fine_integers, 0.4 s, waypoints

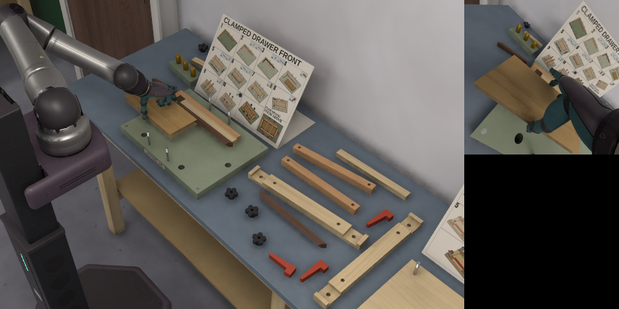R 439 136 96, 0 0 -100, 100 10 0, 96, tips 17 -3 124, 27 145 96, 3 115 125, -10 40 66, -21 39 59. Base. Camera -385 -1201 1440, 46 53 -71, 75 -66 0
43940,13571,9587,-21100,-23243,-20,9600,1694,-302,12416,2718,14477,9569,307,11454,12528,-978,3984,6626,-2095,3921,5938,0,0,0

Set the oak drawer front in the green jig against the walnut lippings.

44803,2843,9235,-21064,-23383,10,9600,1514,242,12426,2735,14576,9433,407,9825,12875,-984,3978,6629,-2131,3921,5870,1,-12,0
